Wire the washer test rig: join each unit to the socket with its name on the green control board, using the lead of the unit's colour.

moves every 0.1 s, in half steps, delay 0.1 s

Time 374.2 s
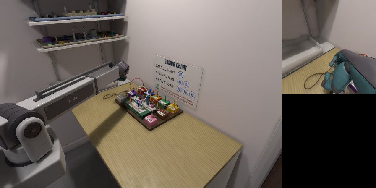C530 R448634538445582513535509593007t517529604i518567605m506536587r491532579l482532570e458592481

R510514519505484470500
R510516521503484470500
R510516521503486470500
R512516521505486468500
R510516521505484468500
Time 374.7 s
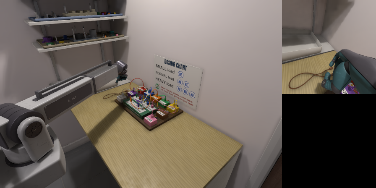C530 R451638543468594510523498597007t517529604i518567605m506536587r491532579l482532570e455592487

R510516521505484468500
R510516521505484470500
R510516521505484470500
R510516521505486470500
R510516519505486468500
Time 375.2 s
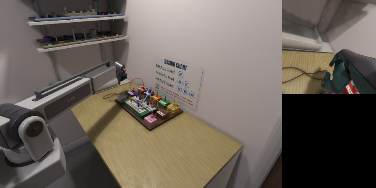C530 R455643549494599510507490599007t517529604i518567605m506536587r491532579l482532570e451595492

R510516519503484468500
R510518519503484468500
R510518521505486470500
R510518521505484470500
R510518519505484470500
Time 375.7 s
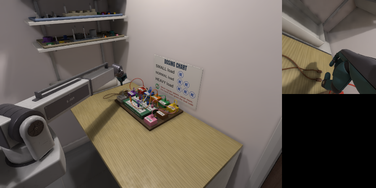C530 R458647554520597514490487599007t517529604i518567605m506536587r491532579l482532570e446599496

R510518519505484468500
R510520519505486468500
R510520519505486470500
R510520519505484470500
R510520519503484470500
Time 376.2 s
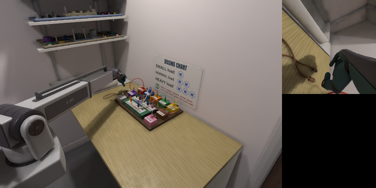C530 R461652560543587522473489596007t517529604i518567605m506536587r491532579l482532570e443606499

R510520519503484468500
R510518519505484470500
R512520517505486470500
R511524515504486472500
R509526514503488476500
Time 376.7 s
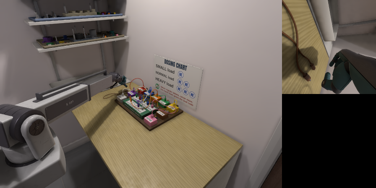C530 R464657565562571532458497590007t517529604i518567605m506536587r491532579l482532570e440614502

R506534510502492484500
R505538505502496492500
R504532501
R502522498
R502510498500500500500
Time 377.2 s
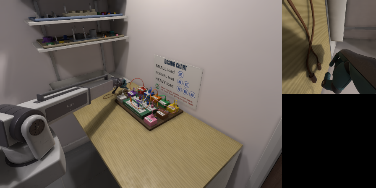C530 R465665567567564536453500588007t517529604i518567605m506536587r491532579l482532570e440624503

R502504498
hold
hold
hold
R493502496t500503500i500496499
R485504493t500502499i500497499m500500499r500499499
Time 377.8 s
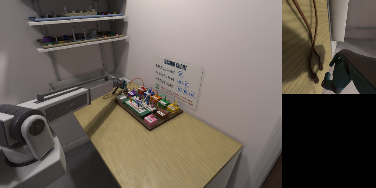C530 R465666567567564536453500588007t517529604i518567605m506536587r491532579l482532570e440626502

R475506486500498500500t501509496i502490495m500499497r500499496l501500498
R467510482t500501500i500498500m500501500r500500499l500500501
R471516483t501503499i501495498m501500500r500500499l500500501
R482520488t499498501i499503502m500501502r500500501
R491522494t500499501
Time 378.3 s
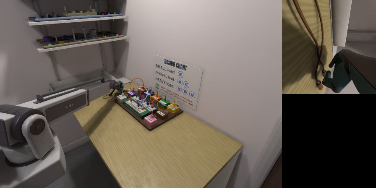C530 R458669564567564537452500588000t518534603i519560603m507536586r491532578l482532570e434628499

R498522498
R504520501
R506514501t500498500i500502500
R507508504t500496500i500504501
R511504505t500496500i499504501
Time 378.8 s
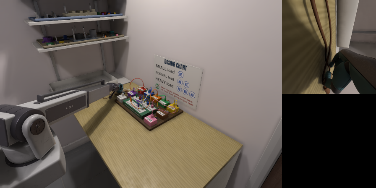C530 R458674564567564537452500588002t517533604i518562604m506537587r491532579l482532570e433632499

R517502508t500496501i499505502
R521502509
R522502509i499504501
R522504509
R522504511
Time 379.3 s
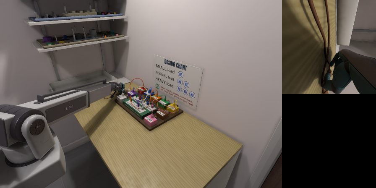C530 R461674566567564537452500588009t517528604i518567605m506537587r491532579l482532570e436632501

R522502511
R519502508t501504499i501497499m500499499r500500498
R513504505t501509496i501491496m500498496r500499496l501500497
R508502502t502515494i503485493l502499496
R506502501m500498496r500499496
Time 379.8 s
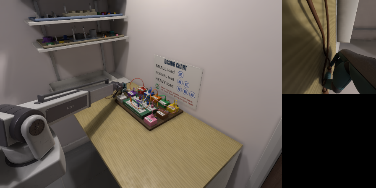C530 R465674568567564537452500588002t517532603i518563603m506535585r491531577l482532569e440632503

Rt501494502i499506503m500501503r500500502l500501502
Rt501496501i500500502l499501504
Rt501506498i501491497m500501500r500500499l500501501
Rt502516493i503482490m500498496r500499496l501499497
Rt503520490i504481487
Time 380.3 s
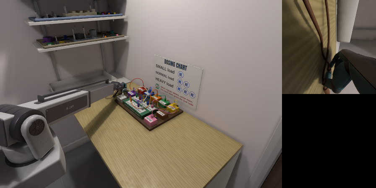C530 R465674568567564537452500588000t517534603i519558602m506535585r491531577l482532568e440632503

Rt503520489i504482487m500498496r500499496l502499496
R502500498t503520488i504481486m500499496r500499496l501500496
R502496498t503520487m500499496r500499496l501500496
R502486500t503520487m500499496r500499496l501500496
R502476500t503519487i504481486m500499496r500499496l501500496
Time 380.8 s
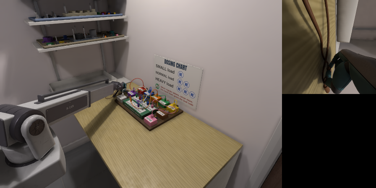C530 R465673568567564537452500588000t518536604i519558603m506533578r492529571l483531562e440632503

R502466500t501514490i503485490m500499496r500499496l500500496
R502462498t501510494i502489494m500499496r500499496l500500497
R502468498t500509494i502490494m500499496r500500496l500500498
R502478498r500500496
R502486500m500500497
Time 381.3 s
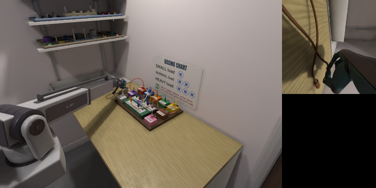C530 R465665568567564537452500588000t518536604i521558604m507531573r492528566l483531557e440625503

hold
hold
hold
R499490496499502504500
R492476492499502506500
R477460482495506511500t502508495i499489493m500501499r500501498
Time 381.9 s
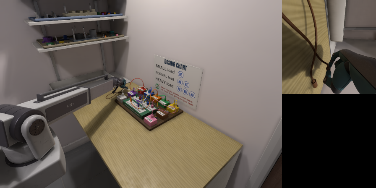C530 R465664568567565536452500588000t517536604i522558604m507531570r492528565l483531556e440623503

R465448474494510519500
R457438465492512525500
R451438462489514528500
R450436460489516530500t502511493i500487491
R450436460491516531500t503513491i501485489
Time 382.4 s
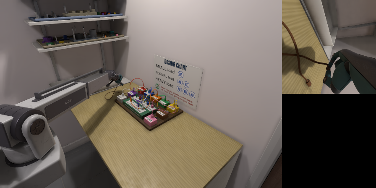C530 R455651560557577527460497592000t518536604i522558604m507532569r492529564l483531556e434608499

R448436459491516531500t503515490i502484488
R449438462489514530500t503518488i503482487
R451438462489514528500t502520486i505482486
R451438462489516528500t502521485i505481485
R450438460489516530500
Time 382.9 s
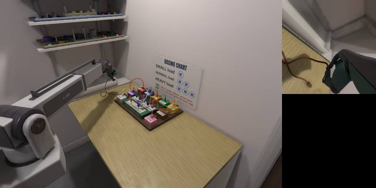C530 R440635550537592514474496597000t520536605i519557603m507532569r492529564l483531556e427589493

R450438460491514531500
R450440460491514531500
R452440460489514530500
R451440462489514530500
R451440462489516530500
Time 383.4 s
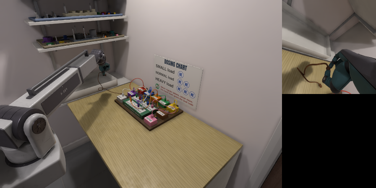C530 R425619539512599502488499599000t520536605i519557603m507532569r492529564l483531556e421572486

R452440460489516530500
R452440460491514531500
R453442463491514529500
R459448466490512526500
R469460474491510521500
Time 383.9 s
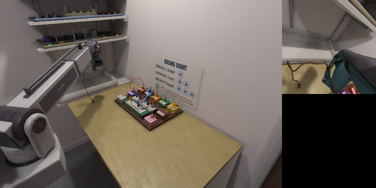C530 R411604528486599495502506600000t520536605i519557603m507532569r492529564l483531556e417559479

R481476483495506513500
R492488492t500519486i504482487
R500496498499500504500t499515490i503486491r500500498
Rt499510493i502490494m500500499r500500497l500500499
R504500499t499509493r500500498l501500500
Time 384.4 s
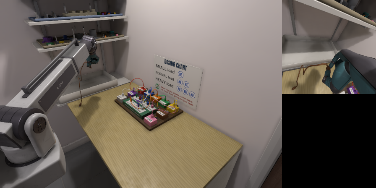C530 R405598524475596492506510599000t519536605i519557603m507532569r492529564l483531556e416554477

Rm501500500l500500501
hold
hold
hold
hold
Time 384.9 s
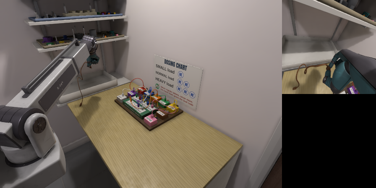C530 R405598524475596492506510599000t519536605i520558604m508532569r492528563l483531555e416554477

R504500501
hold
hold
hold
R515504495t501514491i503486491m499500501r500501500l501500502
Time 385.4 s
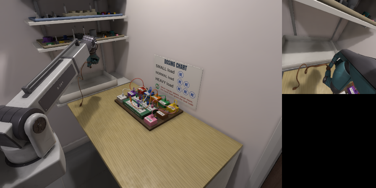C530 R405598524475596492505510599000t519536605i520558604m508532569r492528563l483531556e416555477

R531510489500502502500t501515489i503485489
R556520480499504504500
R574528474499506506500
R587532469499506506500r499500498
R592534468499506506500t501519486i504482486
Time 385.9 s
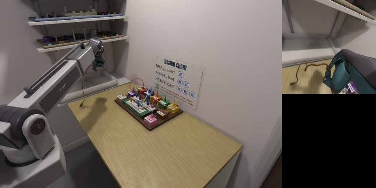C530 R417603520471595492508511599000t519536605i519557603m507532570r492529564l483531557e425558473

R594536466496506507500t502522483i505479483
R592536466496506507500t503525480i506477480
R592536466499506506500t503527477i506475477
R592536466499506506500t504529473i507474473
R592534466497506505500t504530471i508473471
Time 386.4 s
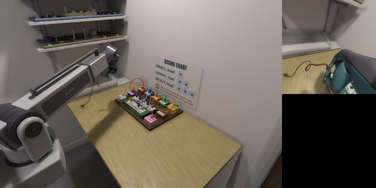C530 R440612511465593493513513598000t519536605i519557603m507532570r492529564l483531557e445567465

R594536466497506505500
R594536466499508506500t504530472
R592536464499508506500
R592536464497506505500
R592536466497506505500
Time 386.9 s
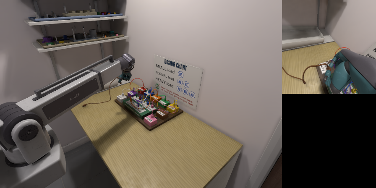C530 R464622501459591493518515597000t518536605i519558603m507532570r492529564l483531557e466575457

R590538467499506506500
R583544470499506506500
R565560478497504503500
R542576485498502502500
R521584490
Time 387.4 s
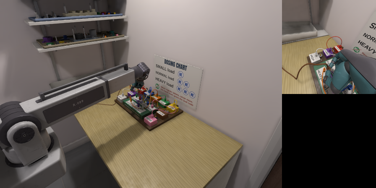C530 R483635494454589494521518596000t518536605i519558603m507532570r492529564l483531557e486586452

R507584495
R502570500
R500554500
R500532500
R500518500t503527476i507474476m500500499l500500499
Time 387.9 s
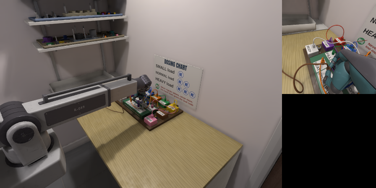C530 R485653493454588493521518596000t518536605i519558603m507532570r492529564l483531557e488602451

R502508500t503525479i506476479m500499498r500499497l500500498
Rt502521484i505479484l500500498
Rt501517487i504482487
Rt501516488i504483488r500500499l501500500
Rm500501501l501500501
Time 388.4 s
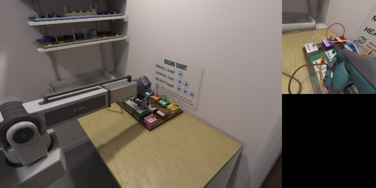C530 R485655493454589494522518596000t518536605i519558604m507531568r492528562l483531554e488604451

hold
hold
Rr500501500l501500502
hold
R500500500
hold
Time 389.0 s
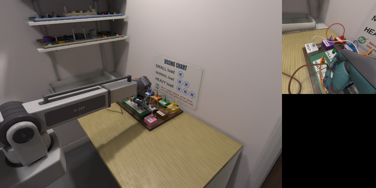C530 R485654493454589493522518596000t518536605i519558604m507532569r492529563l483531556e488604451

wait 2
R500504500504500501500
R500506500510500500500
R500508498513500499500
R500510500513502499500
R500512500
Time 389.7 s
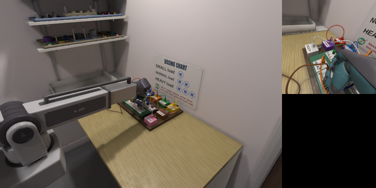C530 R484656493455589499522512597000t518536605i519558604m507532569r493529563l483531556e487606449

R502512500504500499500
R502512498
R504512499
R506512499t502520485i505480485m500500501
R506510499t502523482i505478482r499500500
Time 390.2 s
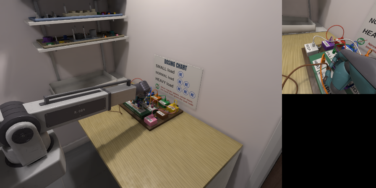C530 R485658493456590503522508597000t519536605i519558603m507532569r493529563l483531556e487609447

R506508499t502526479i506476479
Rt503528476i507474476
Rt504531472i508473472
R504508501t504532470i508472470
Ri508472471
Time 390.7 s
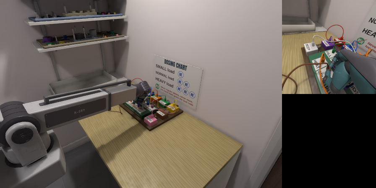C530 R485658493456590502522508597000t519536605i519557603m507532570r492529563l483531556e487609447

hold
hold
hold
hold
hold
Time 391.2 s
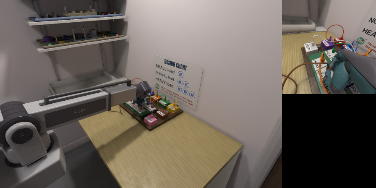C530 R485658493456590502522508597000t519536605i519558603m507532570r492529563l483531556e487609447

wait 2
R506506501
R508508500
R510512500
R508516500
R506520499
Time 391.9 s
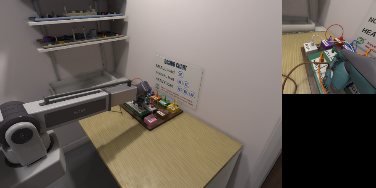C530 R486659493456590503522508597000t519536605i519557603m507532570r492529563l483531556e488610447

R504522501
R502520502
R500518502
R500516502
R502512502
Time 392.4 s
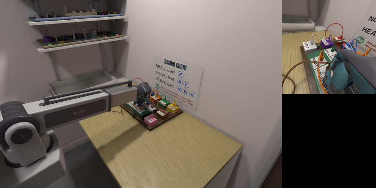C530 R486660493456590503523508597000t519536604i519557602m507532570r492529563l483531556e488611447

R500508502
R500504502
hold
hold
hold
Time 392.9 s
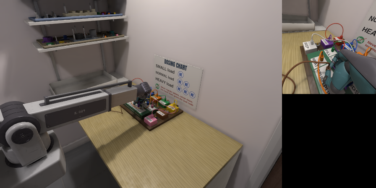C530 R486660493456590502523508597000t519536605i519557602m507532570r492529563l483531556e488611447

R502504502t504529475i507474477m500500501r499500501l500500502
Rt501517487i503485490m500501507r500499505l501499505
Rt499500497i500502500m500503514r499501509l500501510
Rt498493499i498509502m500503510r499502513l500502513
Rt498491500i498511503m500502506r499503513
Rt499491501i498510503m500501503r499503512
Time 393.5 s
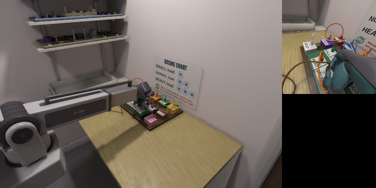C530 R486660493456590502522508597000t518533604i519562603m507535581r492530570l482531565e488611447

Rt500497500i499507502m499501503r499503511l501501504
Rt500501500i499504501m499501503
R502504498m500501503r498503510
R504498499i499500500m500501502r498503510
R506490499i500499500
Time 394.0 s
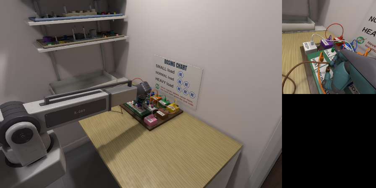C530 R486659493456590502522509597010t517529604i517571606m506536586r492531575l481532570e488610447

R508478500i500498500m500500501r499503509
R509470498i500497499r499502508l501500500
R507462497i500497499
R504458499500500502500r500500502
R500454498i500498500r500500499
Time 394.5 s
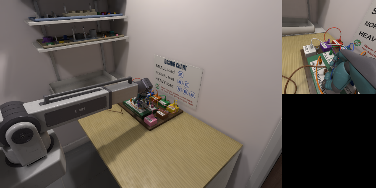C530 R488652492456590502522509597008t517529604i517568605m506536587r490534585l482532570e489605446

R494450499i500499500r501498495
R488444499r501498494
R484442500r501498495
R479438501r500499497
R481446502
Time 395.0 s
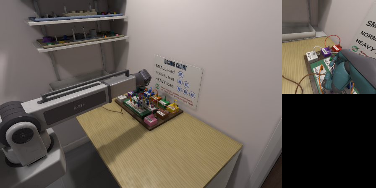C530 R485638492455590502522509597007t517529604i518567605m506536587r491532579l482532570e487593446

R485462501
R494478501
R498492500
hold
hold
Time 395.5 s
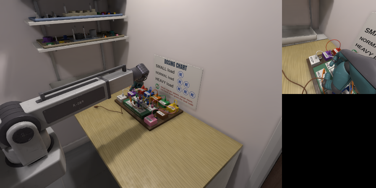C530 R482631493455589502522509597007t517529604i518567605m506536587r491531579l482532570e484586446

hold
R489504502
R475512502
R452522505502498498500
R433530507503498497500
R420534508503498497500
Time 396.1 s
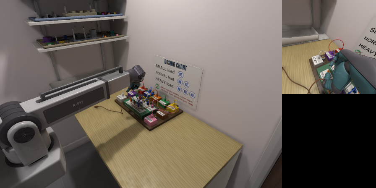C530 R474634494456590502522508597007t517529604i518567605m506536587r491531579l482532570e479588446

R415536511
R413538511504498499500
R413538511505498497500
R416536509
R414538509502498498500
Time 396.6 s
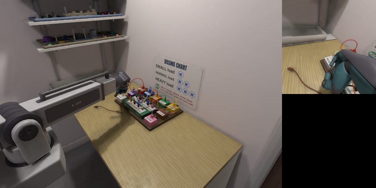C530 R452644497459591504520505598007t517529604i518567605m506536587r491531579l482532570e459596446

R414538509504498499500
R414536509505498497500
R413536511
R418536510502498498500
R424538509502498498500
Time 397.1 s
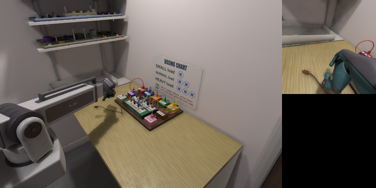C530 R429654500460592506519502598007t517529604i518567605m506536587r491531579l482532570e438604447

R433540507502498498500
R456542504
R479542501502500500500
R494534501
R500524500
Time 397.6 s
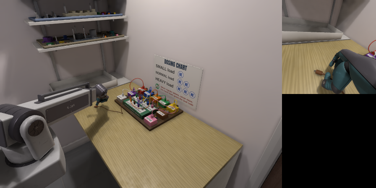C530 R416664502461592507518500598007t517529604i518567605m506536587r491531579l482532570e426613448

R502512500
hold
hold
hold
R494506501500500498500
R485512503499498496500
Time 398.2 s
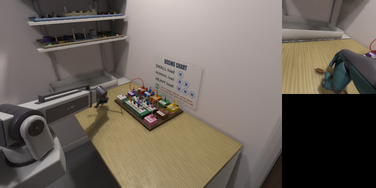C530 R416667502462592507518500598007t517529604i518567605m506536587r491531579l482532570e426616448

R476520505497498493500
R474526506499498494500
R478528505499500496500
R489526502
R498522500500500498500
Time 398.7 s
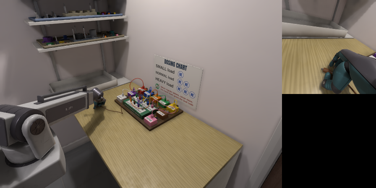C530 R410673503466594506517500599007t517529604i518567605m506536587r491531579l482532570e420619450

R502516498
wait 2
Rt500501500i500499500
Rt500505500i500496500
hold
R502502500i501496500
